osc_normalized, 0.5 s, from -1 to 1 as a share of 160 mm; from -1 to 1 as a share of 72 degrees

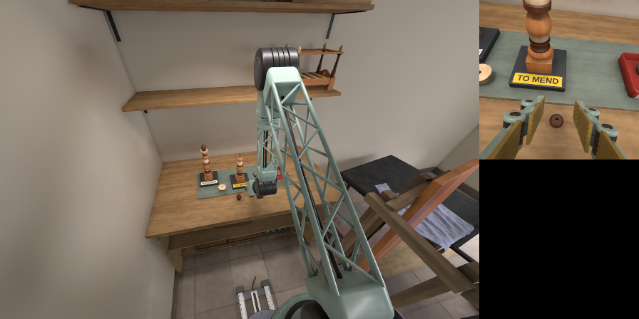R 752 -53 102, 64 -4 -77, -7 -100 -1, 52. Base. Camera 64 191 934, 76 -17 -63, -22 -98 0

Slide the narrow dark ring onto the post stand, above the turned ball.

[-0.004, -0.003, -0.240, -0.001, 0.001, -0.002, 0.40, 0.000, 0.000, 0.000]
